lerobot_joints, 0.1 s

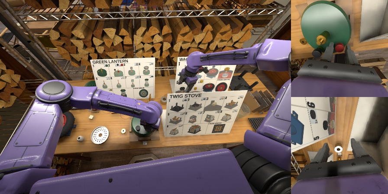R joints 132 41 23 99 -41 -63 -56, 515 -315 169, 0 0 -100, -98 -19 0, 70. L joints 89 6 71 109 -74 -86 -75, 310 -64 100, 0 0 -100, -42 -91 0, 38. Torso joints 837. Base. Camera 120 -11 720, 54 -8 -84, -15 -99 0
{"right_j1.pos": 131.8, "right_j2.pos": 40.5, "right_j3.pos": 22.5, "right_j4.pos": 98.6, "right_j5.pos": -41.4, "right_j6.pos": -62.8, "right_j7.pos": -55.6, "right_grip.pos": 75, "left_j1.pos": 88.5, "left_j2.pos": 6.4, "left_j3.pos": 70.6, "left_j4.pos": 109.4, "left_j5.pos": -73.5, "left_j6.pos": -85.7, "left_j7.pos": -75.3, "left_grip.pos": 40, "t1.pos": 837.1, "forward.pos": 0.0, "left.pos": 0.0, "turn_left.pos": 0.0}

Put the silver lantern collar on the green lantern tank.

{"right_j1.pos": 126.0, "right_j2.pos": 38.6, "right_j3.pos": 28.6, "right_j4.pos": 97.4, "right_j5.pos": -44.4, "right_j6.pos": -63.0, "right_j7.pos": -69.1, "right_grip.pos": 75, "left_j1.pos": 94.5, "left_j2.pos": 9.2, "left_j3.pos": 73.6, "left_j4.pos": 114.5, "left_j5.pos": -66.9, "left_j6.pos": -88.0, "left_j7.pos": -72.6, "left_grip.pos": 40, "t1.pos": 831.0, "forward.pos": -0.2, "left.pos": 0.0, "turn_left.pos": 0.0}
